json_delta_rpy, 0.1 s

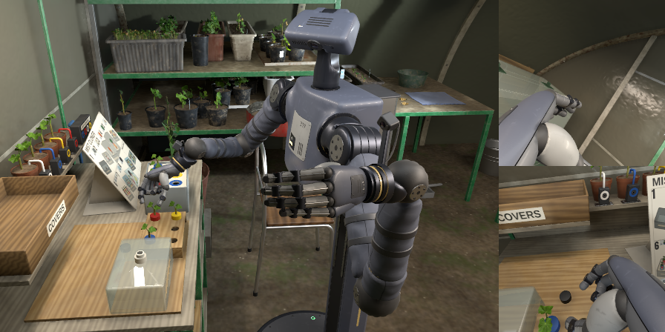R 549 -158 155, 33 57 -75, 86 -51 0, 27, tips 15 18 124, 15 76 125, 7 43 74, -10 40 66, -21 39 60. L 360 487 529, 86 -49 -13, -50 -79 -36, 96, tips 15 12 123, 21 -106 124, 4 -106 125, -13 -107 122, -28 -104 102. Base. Camera 564 1028 828, -25 -87 -43, -96 27 0

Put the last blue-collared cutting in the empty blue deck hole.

{"right": {"position": {"x": -0.9, "y": 13.0, "z": -16.0}, "rotation": {"roll": 0.0, "pitch": -0.4, "yaw": -2.8}, "grip": 0.29}}
